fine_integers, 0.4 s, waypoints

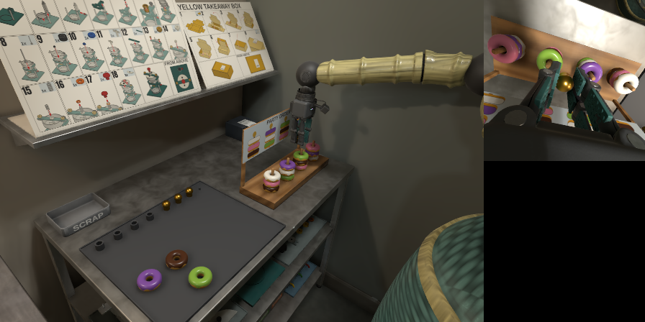R 815 -280 174, -1 1 -100, -37 93 1, 23. Base. Camera 30 417 647, 75 -44 -49, -48 -87 4
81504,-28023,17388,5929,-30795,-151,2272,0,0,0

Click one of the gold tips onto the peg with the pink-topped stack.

85995,-38619,17374,5920,-30828,-39,0,2,0,-3
